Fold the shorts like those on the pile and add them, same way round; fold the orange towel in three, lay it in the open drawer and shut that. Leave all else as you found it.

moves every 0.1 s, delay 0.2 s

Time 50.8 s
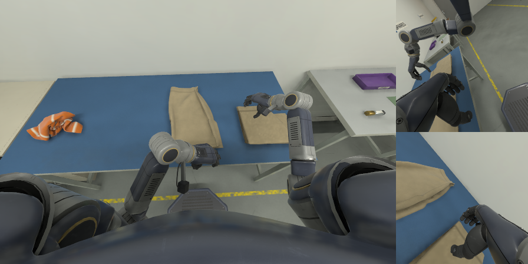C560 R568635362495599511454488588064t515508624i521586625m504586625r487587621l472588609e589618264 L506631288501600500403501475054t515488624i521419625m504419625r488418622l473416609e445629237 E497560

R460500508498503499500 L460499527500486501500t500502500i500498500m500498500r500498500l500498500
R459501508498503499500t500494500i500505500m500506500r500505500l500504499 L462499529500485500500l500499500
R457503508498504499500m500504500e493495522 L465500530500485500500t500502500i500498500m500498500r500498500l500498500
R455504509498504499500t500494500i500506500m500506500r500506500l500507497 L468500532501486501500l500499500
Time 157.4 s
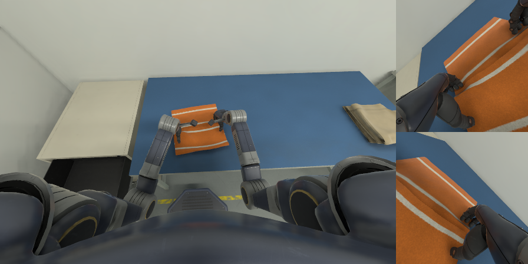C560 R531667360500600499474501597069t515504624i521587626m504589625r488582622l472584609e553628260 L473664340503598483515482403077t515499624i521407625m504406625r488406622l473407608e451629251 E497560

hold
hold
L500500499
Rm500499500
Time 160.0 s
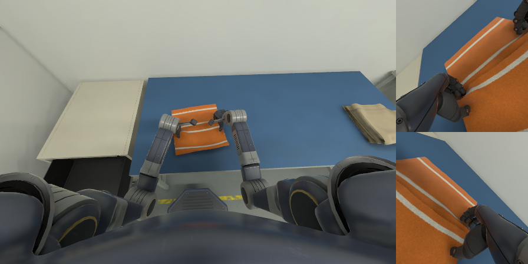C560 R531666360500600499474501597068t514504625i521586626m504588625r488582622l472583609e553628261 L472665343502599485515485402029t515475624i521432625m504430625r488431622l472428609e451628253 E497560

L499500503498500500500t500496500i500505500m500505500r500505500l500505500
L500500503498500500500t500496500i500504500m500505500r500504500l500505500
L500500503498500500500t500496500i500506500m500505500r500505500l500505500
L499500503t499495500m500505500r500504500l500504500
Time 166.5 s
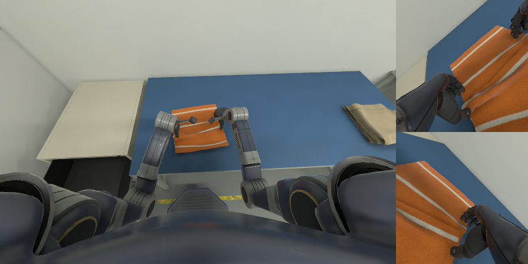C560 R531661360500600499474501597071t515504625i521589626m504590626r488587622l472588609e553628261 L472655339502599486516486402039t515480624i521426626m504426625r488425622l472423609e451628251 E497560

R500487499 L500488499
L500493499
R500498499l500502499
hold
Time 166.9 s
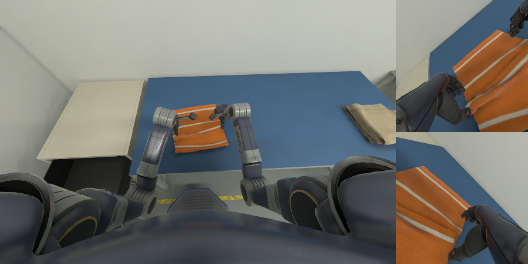C560 R531655360500600499474501597085t515496625i521597626m504596625r488598622l472596607e553628263 L472649339502599486516486402039t515480624i521426626m504426625r488425622l472423609e451628254 E497560

hold
R499499507t500499500r500497500l500499500 L498500508501500500500r500501500
R498499515t501508501i500496500m500497500r500494500l500497501 L497500517502500500500t500499500i500501500m500501500l501501500
R496500520500501500500t500502500i500498500r500498500l500497501 L496502524502500501500
R496500523t500506499i500493500m500491500r500496500l499496501 L495503528503499501500r500502500l500502500
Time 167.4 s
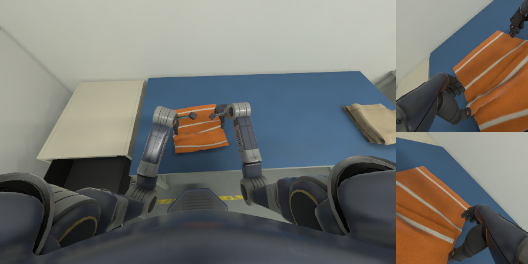C560 R531655360500600499474501597085t515496625i521597626m504596625r488598622l473596607e553627264 L472649340502599486515486402039t515480624i521426626m504426625r488425622l472423609e452628255 E497560

R496499525t500507499i500491500m500495500r500496500l499498500 L494503530503499500500t500495499i500504499m500501499
R496499526501501500500t500508499i500490500m500492500r500492500l499498500 L493504531504499500500t500498500i500502500m500502500r500502500l500502500
R495499527t500510500i500491500r500489500l499500499 L493505533504499501500t500495500i500503500
R495500528i500494500m500491500r500488500l499497499 L493506533504500501500t501490498i500505499m500503500
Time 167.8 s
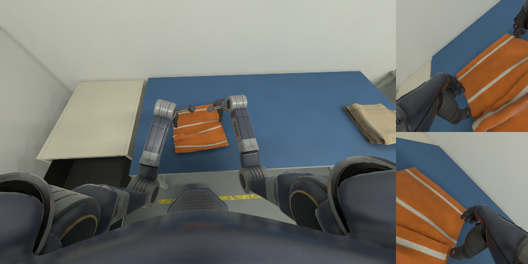C560 R530655371500600499475501597071t515503625i521589626m504589625r488592622l473586610e552624273 L470650353501599490516490402036t515479624i521427626m504427625r488427622l472425609e453626263 E497560

R495502528t500504500i500496500m500495500r500495500l499496498 L493508532504500500500t500501500i500499500m500501500
R495504526501501500500t500507500i500495500m500492500r500495500l500502499 L492510530504500500500i500498500
R495506524t500503500i500495500r500495500l500510499 L493511528m500499500
R495507522501501500500t500507500i500495500m500495500 L494511525503500501500
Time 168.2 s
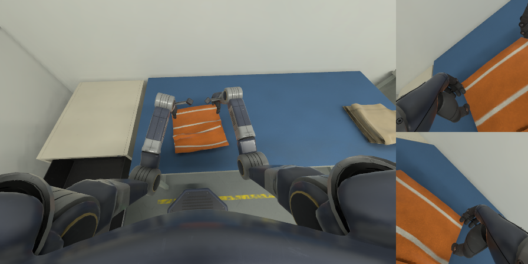C560 R527656384500600499476501597054t515512625i521580626m504581625r488579622l473580610e551619284 L467653368501600495517495402025t516471623i521432625m504430625r488428622l472426609e454623271 E497560

R496507518t500504500i500494500m500495500r500495500 L494511521503499501500
R497506514501501500500t500504500m500495500 L495509516503500500500
R498503507t500501500i500498500m500499500l500499500 L498505509502500500500
R499501501t501509498i500494498m500498499
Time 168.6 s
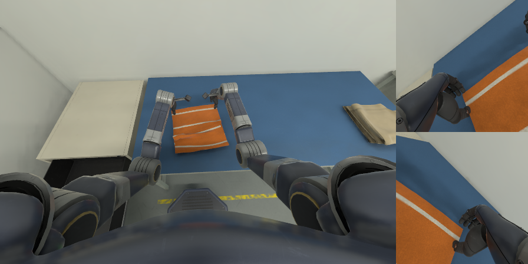C560 R525659393500600500477500597041t515519625i521574626m504575625r488574622l473590609e549614292 L464658379500600498517498402033t515477624i521429625m504429625r488428622l473426609e454619278 E497560

R500499499t500502500i500500499m500499500l500496500
Rt500505499i500497499m500498499l500489500 L500499498
Rt500509498i500496499m500496499l500486500
Rt500499501i500502501m500500501l500490500
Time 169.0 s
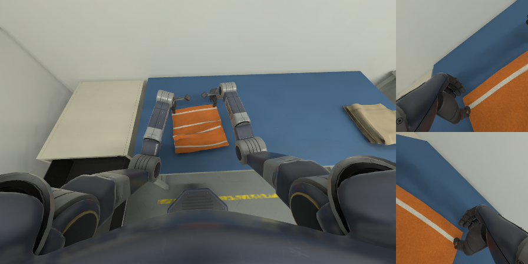C560 R525660396500600500478500597031t516525624i521568624m504572625r488572622l473588609e549612294 L463660382500600499517499402033t515477624i521429625m504429625r488428622l473426609e454618279 E497560

R500501499t500496501m500501501l500495500 L500501500
R500504500 L500504501
R500507501 L499506502
R500509501 L499508503
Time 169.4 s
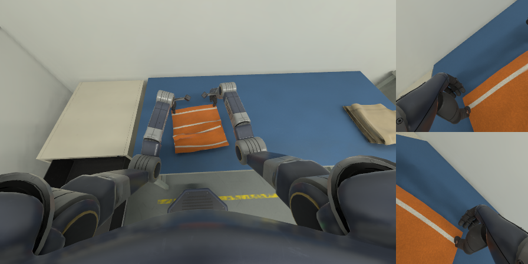C560 R525660396500600500478500597030t515525624i521570625m504571625r488572622l473575609e549612294 L463660382500600499517500402033t515477624i521429625m504429625r488428622l473426609e454618279 E497560

R500509500 L500509502
R500509499 L500510501
R500509499 L500509500
R500508499 L500508499
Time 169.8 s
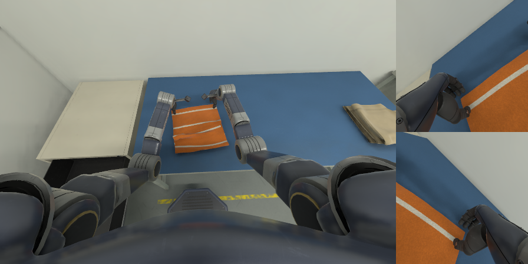C560 R525664397500600500478500597034t515522624i521571626m504571625r488572622l473574609e548612295 L463664384500600499517499402033t515477624i521429625m504429625r488428622l473426609e454618280 E497560

R500505499 L500505499
Rt500501500 L500503499
hold
R500504499
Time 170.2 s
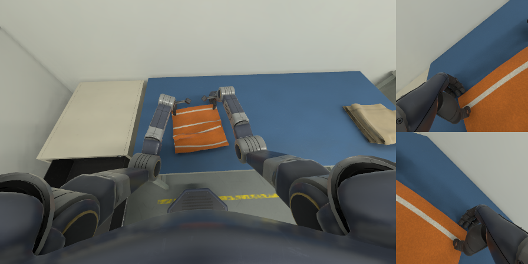C560 R525667397500600501478499597035t515522624i521571626m504571625r488572622l473574609e548611296 L463667384500600500517500401033t515477624i521429625m504429625r488428622l473426609e454618281 E497560

Lt500501501
hold
Rt500503500i500498500m500499500r500493500l500494500 L500502498t501496500i500502500m500501500r500506500l500506500
R500504497t501510498i500495499m500497499 L500502497t501487497i500507499m500503499
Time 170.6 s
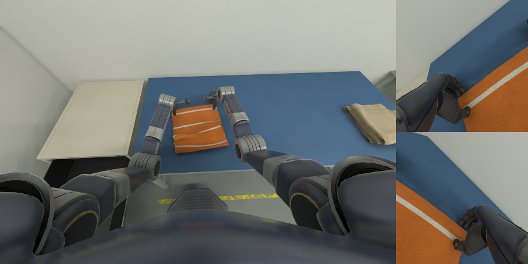C560 R525667398500600500478500597035t515521624i521571626m504571625r488572622l473574609e548611296 L463667385500600500517500401034t515478624i521429625m504429625r488428622l473426609e454618281 E497560

R500504496t500503500i500498500m500499500r500495500 Lt502477493i500512497m500506498
Rt501515497i500493498m500496499r500498500l500497500 L500502497t503472490i499515496m500508498r500503500l500503500
R501503497t503526492i499487496m500493498r500498500 Lt503476490i499514496m500509498r500503500l500503500
R501503496t504535486i499482494m500490497l500498500 L500499498t502487495i500509498r500504500l500504500
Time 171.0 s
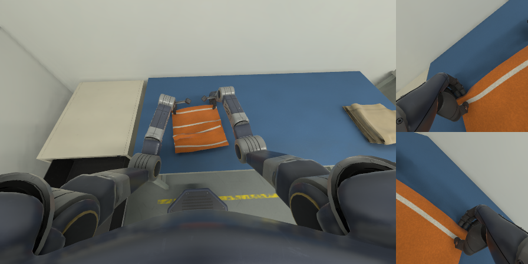C560 R525667397500600500478500597029t515525624i521568625m504570625r488566622l472568609e548612296 L463668384500600499517499402011t516462621i521438623m504433624r488434622l472432609e454618281 E497560

R501502496t503527488i499485495m500491497r500497500l500497500 L500499497m500504499r500504500l500504500
Rt502516493i500489497m500493499r500496500l500496500 Lt501492498m500503500r500504500l500504500
R501500496t502517492i500487496m500493498r500496500l500496500 L501499497i499509498r500504500l500504500
Rt502515493i500487496r500496500l500496500 L501499497t500495499i499508498
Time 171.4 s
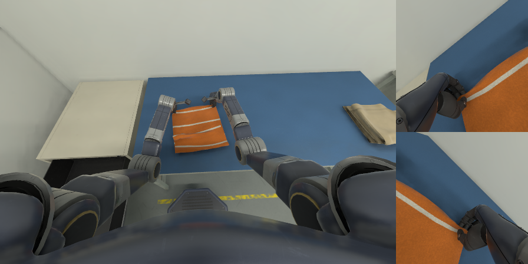C560 R525668396500600500477500597002t516544619i520560623m504562623r488564622l472566609e549612294 L463668383500600500517500402001t517455619i521440624m504439623r488438622l472436609e454619279 E497560

R501500497m500493498r500496500l500496500 L500500497t500493498i499510498m501504500r500503500l500503500
R501500497t502514494i500488496 L500500497t500495499i500509498
R501501497t502518491i500485495m501492498 L500500497t501490496i500512496m500505499r500502500l500502500
R500501497r500498500l500498500 L501500497r500502500l500502500
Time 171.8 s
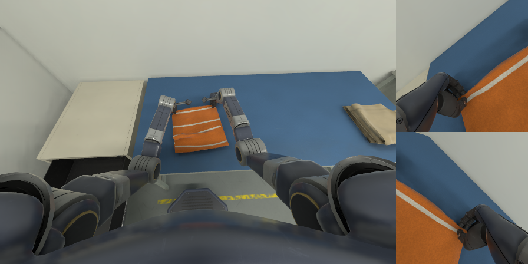C560 R525668395500600501478499597002t516544620i520559624m504561624r488558622l472560609e549613293 L463668382500600500517500402000t517456620i521440625m504440624r488442622l472440609e454619279 E497560

R500501496t503522489i499483494m501491497 L501500497t501485494i499514495m500506498r500502500
R500501496t502523488i498483493 L500500497t501485493
R501501497i498482493m500490496r500499500l500499500 L500500497t502478489i498518493m501508497r500501500l500501500
R501501497t503524488i499481493r500498500l500498500 Lt502477488i498520492m501509497r500502500l500502500
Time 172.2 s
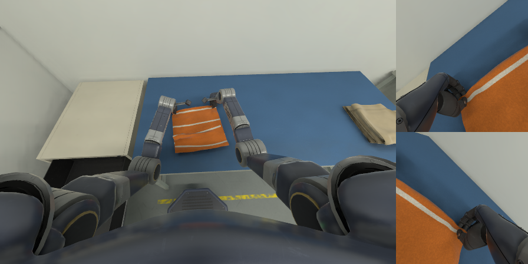C560 R525667394500600501478499597001t517544620i521559624m505560625r488556622l472558609e549614293 L464667381500600500517500402000t517455621i522440625m504442624r488444622l472443609e454619278 E497560

R501501497 L500501497t503476487
R501501496t504525487m500490496 L500501497t503475486i500521491m500509496
Ri499480492m500489496r500499500l501499500 Li500522491m500510496r500501500l501501500
Rt503526486r500499500 L500501498
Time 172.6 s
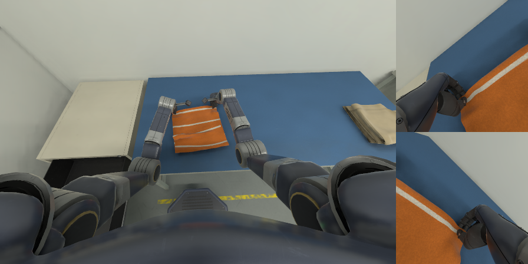C560 R525667394500600501478499597000t517544621i521559625m504559625r488554622l472556609e549614292 L464667381500600500517500401000t516455621i519440625m504442625r488446622l472444609e454620278 E497560

Ri500479492r500498500l500499500 Lt503475486r500501500l500501500
Rm502489495l500498500 Lt504474486
Rt504527485 Li504522491r500501500l500501500
Rt502528485i497479491m501488495r500499500
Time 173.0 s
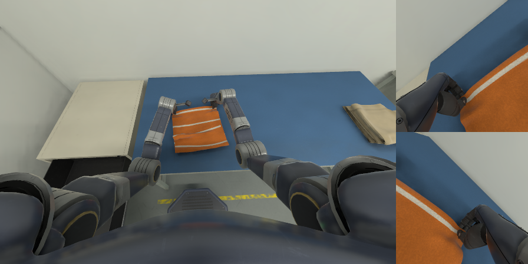C560 R525667394500600501478499597000t516543621i521558625m503558625r488553622l472555609e549615292 L464667381500600500517500401000t516454621i516440625m503444624r488447622l472445610e454620277 E497560

Rl500499500 Li504523491m502509496
Lt504474485
Rt501528485i494479491r500499500l500499500 Lr500501500
Rt501528484l500499500 Ll500501500
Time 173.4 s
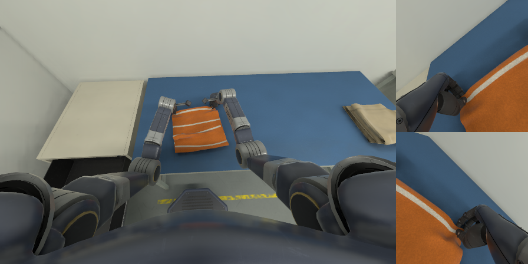C560 R526667394500600501478499597000t519544622i526557626m503556625r488552622l472554609e549614292 L464667381500600500517500401000t516454621i516440625m503444625r488448622l472446610e454620277 E497560

Rr500499500
R501498498t502528484i496478490m501492496 L501497498
R502490496501500500500 L502488497502501500500
R503481496503500501500i497477490 L502480497503502500500
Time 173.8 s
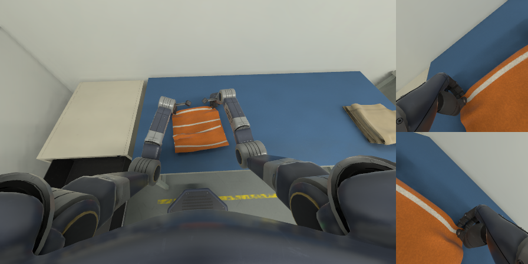C560 R525667394500600501478499597000t518544622i523558626m503553624r488551622l472552609e549614292 L464667381500600500517500402000t516454621i517440626m504444625r488449622l472447610e454620277 E497560

R503475495503500501500r500499500 L502475497503502500500
R502472494503500501500 L503473496504501501500i503524490
R502472494504500501500l500499500 L503472497504501501500
R503470495504500501500 L503470497504502501500m501510495
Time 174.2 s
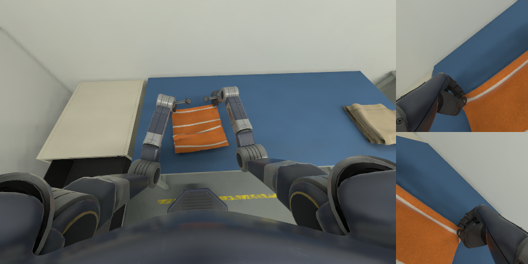C560 R526659392499600504478496597000t517544622i521558626m503553624r488550622l472552609e550616289 L465659379499600504515504401000t516454621i517440626m504444625r488449622l472447609e453621275 E497560

R503468495504500500500 L503467497504502500500t502473485
R503466495504500501500 L503466497504503500500
R503465495504500501500 L503464498505503501500
R503463495505500501500 L503463498506503501500r500501500
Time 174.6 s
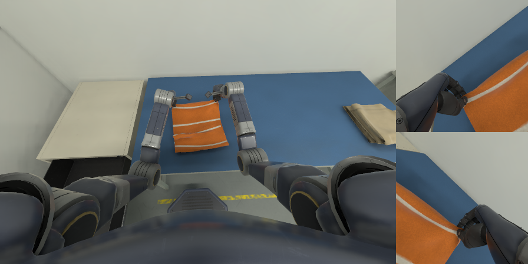C560 R528646390498599511478489597000t517544622i521558626m503553624r488550622l472551609e551618286 L466645379499599510512510401000t518454621i520440626m504445625r488449622l472447609e454621274 E497560

R503462495506500501500 L503462499506504500500
R504461494507500502500 L503461499506504499500
R503460494507500502500 L503460499507504500500
R503459495507500502500 L503459500508505500500
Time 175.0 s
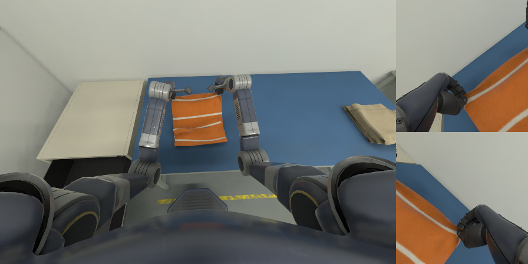C560 R529630388496598519478481596000t517545622i521558626m503553624r488550622l472551609e551619286 L467629379499598519507519402000t518454621i520440626m504445625r488450622l472447609e454621275 E497560

R503458495507500502500 L503458500508505500500
R503457495507500501500 L503458500508505500500
R503457496508500501500 L503457500508505500500l500501500
R503457496508500502500 L503457501507505500500
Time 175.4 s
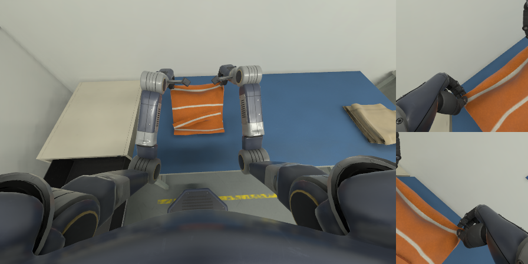C560 R530612387493595529479470593000t517545621i521559626m503553624r488550622l472551609e552618287 L469611379501595530500530405000t518453621i520440626m504445625r488450622l472447609e454619279 E497560

R503457496508500502500 L502457500507505500500
R503457496507500502500 L502456500508505499500
R502456497507499502500 L501457500508505499500
R501456497506499501500 L501457499507504500500
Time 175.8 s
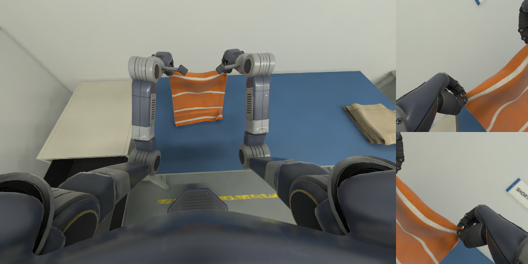C560 R532593386491591541480458589000t517545621i521559626m503553624r488550622l472551609e552615291 L470592380503591541493541409000t519453621i520439626m504445625r488450622l472448609e454615285 E497560

R501457498505500501500t503528484 L501457499506502500500
R501458499505500501500 L501457499505501499500
R501459499504499501500 L501458499504501499500
R502459498504499501500 L501460499504501499500
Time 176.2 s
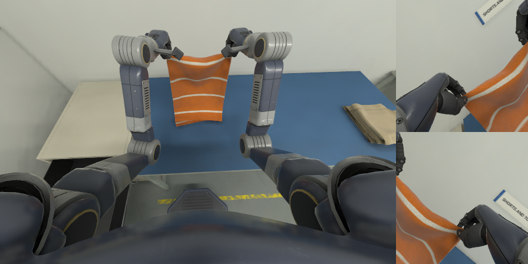C560 R532574386489587548480450585000t517545621i521559626m503553624r488550622l472551609e552609298 L471574381506587550489550414000t519453621i520439626m504445625r488450622l472448609e454609293 E497560

R501460498504499501500 L501461500504501499500
R501461498504499501500 L501461499504500499500
R501462499504499501500 L500462499504500500500
R501464499504500501500 L500464499504501500500
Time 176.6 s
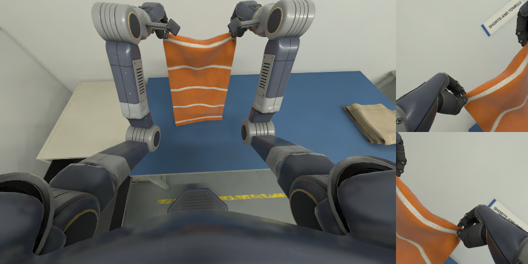C560 R533558386487584553480446582000t517545621i521559626m503553624r488550622l472551609e552600307 L471558381508584554488554417000t519453621i520439626m504445625r488450622l472448609e455599301 E497560

R500466499504500501500 L500466499504501499500
R500467499504499501500 L500467498503500499500
R500469499503499501500 L500468498503500500500
R501471499503500501500 L500471499503501500500
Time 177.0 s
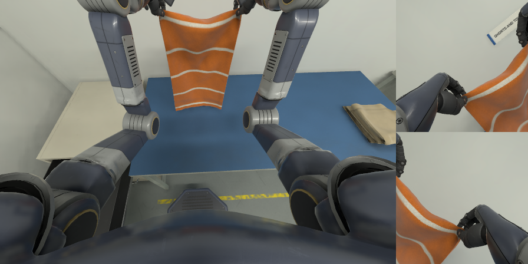C560 R533541386485580558480440578000t517545621i521559626m503553624r488550622l472551609e552590313 L472541382509581559488559420000t519453621i520439626m504445625r488450622l472448609e456589307 E497560

R500473499503500500500 L500474499503501499500
R500475499503500500500 L500475498503500499500
R500477500 L500477498503500500500
R500483500502499501500 L500484498
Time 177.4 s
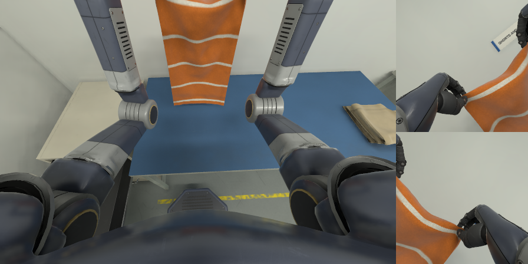C560 R533529386484578561480437575000t517545621i521559626m503553624r488550622l472551609e552580317 L472528382510578562488562423000t519453621i520439626m504445625r488450622l472448609e456580311 E497560

L499492498
Ri499475489 L499498499
hold
R499499498
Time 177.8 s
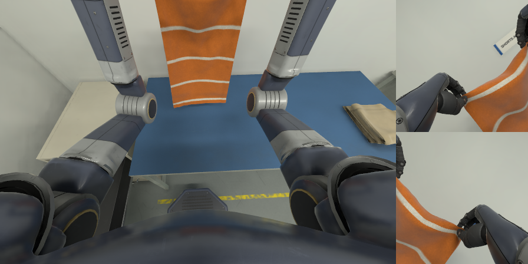C560 R533523387483576562480435574000t517545621i521559626m503553624r488550622l472551609e552575319 L472523382509577563488564424000t519453621i520439626m504445625r488450622l472448609e456575313 E497560

hold
hold
R499499497 L500499497
hold
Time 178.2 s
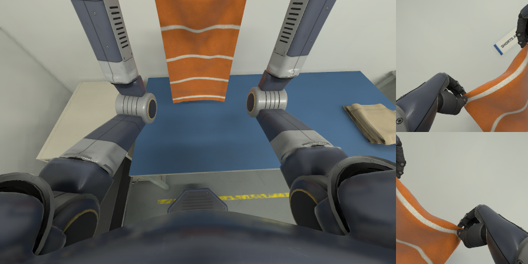C560 R533523387483576562480435574000t516545621i520559626m503553624r488550622l472551609e552575319 L472523382509577563488564424000t519453621i520439626m504445625r488450622l472448609e456575313 E497560

R500499497
hold
hold
hold
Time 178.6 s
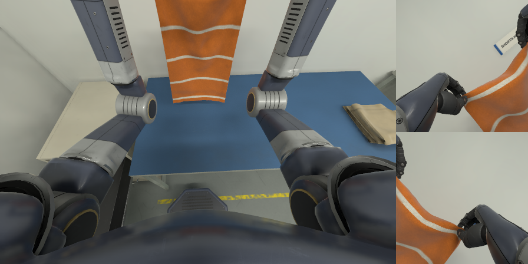C560 R533523386483576562480435574000t516545621i520559626m503553624r488550622l472551609e552575319 L472523382509577563488564424000t519453621i520439626m504445625r488450622l472448609e456575313 E497560

hold
hold
hold
hold
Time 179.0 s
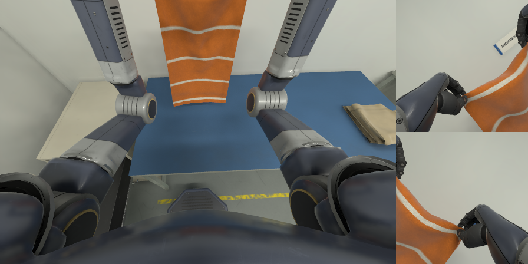C560 R533523386483576562480435574000t516545621i520559626m503553624r488550622l472551609e552575319 L472523382509577563488564424000t519453621i520439626m504445625r488450622l472448609e456575313 E497560

hold
hold
hold
hold
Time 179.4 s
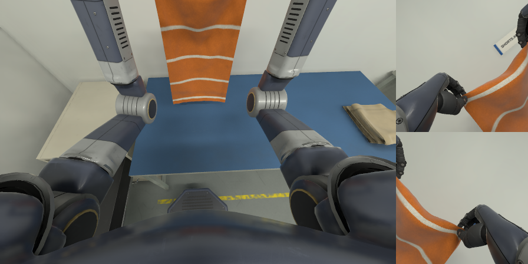C560 R533523386483576562480435574000t516545621i520559626m503553624r488550622l472551609e552575319 L472523382509577563488564424000t519453621i520439626m504445625r488450622l472448609e456575313 E497560

hold
hold
hold
hold
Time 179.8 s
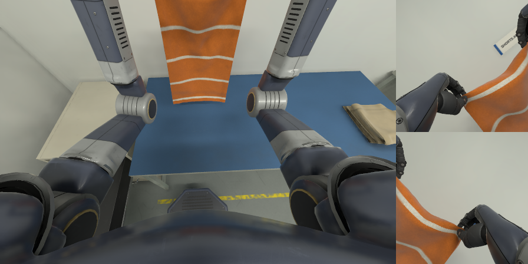C560 R533523386483576562480435574000t516545621i520559626m503553624r488550622l472551609e552575319 L472523382509577563488564424000t519453621i520439626m504445625r488450622l472448609e456575313 E497560

hold
hold
hold
hold
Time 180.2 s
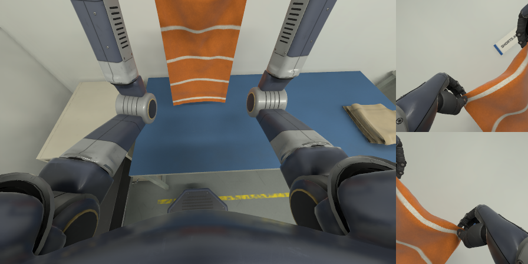C560 R533523386483576562480435574000t516545621i520559626m503553624r488550622l472551609e552575319 L472523382509577563488564424000t519453621i520439626m504445625r488450622l472448609e456575313 E497560

hold
hold
hold
hold
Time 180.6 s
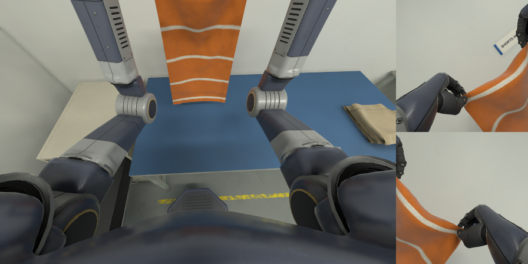C560 R533523386483576562480435574000t516545621i520559626m503553624r488550622l472551609e552575319 L472523382509577563488564424000t519453621i520439626m504445625r488450622l472448609e456575313 E497560

hold
hold
hold
hold
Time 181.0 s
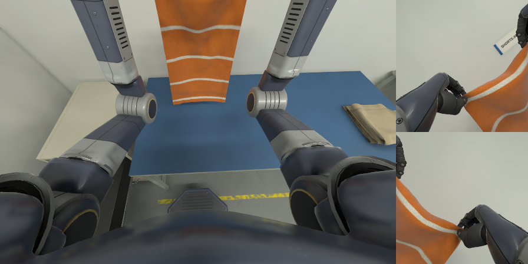C560 R533523386483576562480435574000t516545621i520559626m503553624r488550622l472551609e552575319 L472523382509577563488564424000t519453621i520439626m504445625r488450622l472448609e456575313 E497560

hold
hold
hold
hold
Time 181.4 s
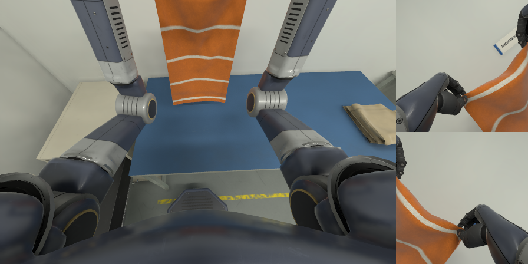C560 R533523386483576562480435574000t516545621i520559626m503553624r488550622l472551609e552575319 L472523382509577563488564424000t519453621i520439626m504445625r488450622l472448609e456575313 E497560

R499501503 L499501502501500500500
R499504508501500500500 L499504507
R499506511 L498507511501500499500
R500507513502500500500 L498507513502500499500
R500507514 L498507515502500500500
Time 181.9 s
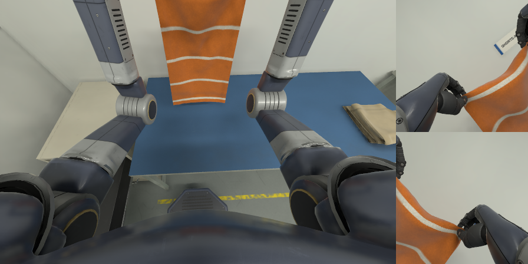C560 R533524389483576563480435573000t516545621i520559626m503553624r488550622l472551609e552576319 L472524384510576564488564425000t519453621i520439626m504445625r488450622l472448609e456576313 E497560

R500508515502501501500 L498508515502500500500
R499508516503501501500 L498509516503500499500
R499509517503500501500 L498509517503500499500
R499509518 L498509517502500500500
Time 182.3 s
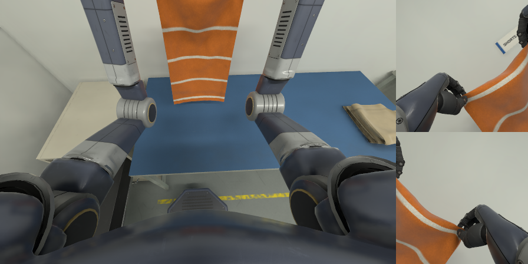C560 R533528396483574565481433572000t516545621i520559626m503553624r488550622l472551609e552579318 L471528391510575566488567426000t519453621i520439626m504445625r488450622l472448609e455578312 E497560

R499510518502500501500 L499509517502500500500
R499509516503500501500 L499509517503500500500
R500508515 L499508516503500499500
R500507514502500500500 L498507514
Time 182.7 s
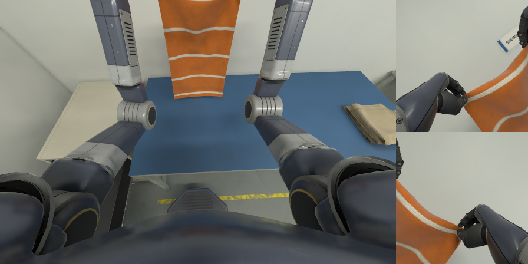C560 R533532404482572567482431570000t516546621i520559626m503553624r488550622l472551609e552581317 L470532399510573568488569428000t519453621i520439626m504445625r488450622l472448609e455581311 E497560

R500507513502500500500 L498507513502500500500
R499506511502500500500 L499506511502500500500
R499504509 L499505508502500500500
R500502504501500501500 L499502504
